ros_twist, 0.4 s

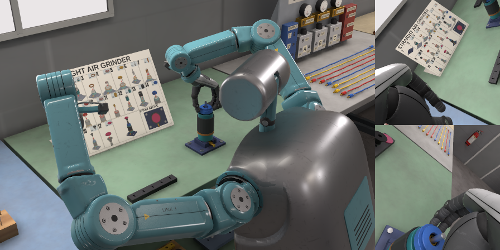R 500 -254 150, -2 1 -100, -52 -85 0, 40, tips 15 18 124, 23 72 125, 7 72 125. L 490 329 293, 0 1 -100, -71 71 0, 3, tips 15 -34 124, 16 -60 126, 6 -44 74. Base. Camera -256 964 861, 50 -73 -48, -83 -56 -1

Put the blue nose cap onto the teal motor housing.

right_twist: {linear: {x: -0.001, y: 0.004, z: 0.002}, angular: {x: -0.03, y: -0.02, z: 0.14}}
right_gripper: {position: 0.043}
right_thumb: {thumb_x: -0.004, thumb_y: -0.064, thumb_z: 0.012}
right_index: {index_x: 0.005, index_y: 0.034, index_z: 0.006}
right_middle: {middle_x: 0.001, middle_y: 0.035, middle_z: 0.010}
left_twist: {linear: {x: 0.000, y: 0.000, z: 0.000}, angular: {x: 0.00, y: 0.00, z: 0.00}}
left_gripper: {position: 0.003}
left_thumb: {thumb_x: 0.000, thumb_y: 0.000, thumb_z: 0.000}
left_index: {index_x: 0.000, index_y: 0.000, index_z: 0.000}
left_middle: {middle_x: 0.000, middle_y: 0.000, middle_z: 0.000}
cmd_vel: {linear: {x: 0.000, y: 0.000}, angular: {z: 0.000}}
